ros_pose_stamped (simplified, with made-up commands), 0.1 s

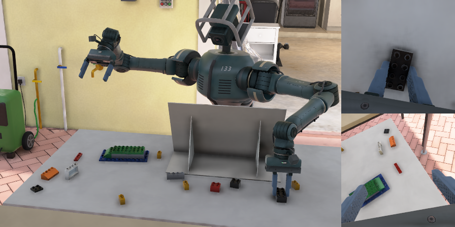R 567 -303 297, 68 17 -71, 25 -97 0, 110. L 486 524 20, 18 11 -98, 54 -84 1, 31. Base. Camera 1697 1039 737, -73 -60 -33, -64 77 1
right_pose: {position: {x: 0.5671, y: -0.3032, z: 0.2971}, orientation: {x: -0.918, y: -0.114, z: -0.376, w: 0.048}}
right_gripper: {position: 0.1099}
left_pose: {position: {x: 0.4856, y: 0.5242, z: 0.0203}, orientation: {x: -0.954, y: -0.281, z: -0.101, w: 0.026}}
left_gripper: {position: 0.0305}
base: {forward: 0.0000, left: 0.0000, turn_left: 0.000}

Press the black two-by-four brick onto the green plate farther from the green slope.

left_pose: {position: {x: 0.4892, y: 0.5233, z: 0.0333}, orientation: {x: -0.954, y: -0.284, z: -0.099, w: 0.014}}
left_gripper: {position: 0.0000}
base: {forward: 0.0001, left: -0.0002, turn_left: 0.000}
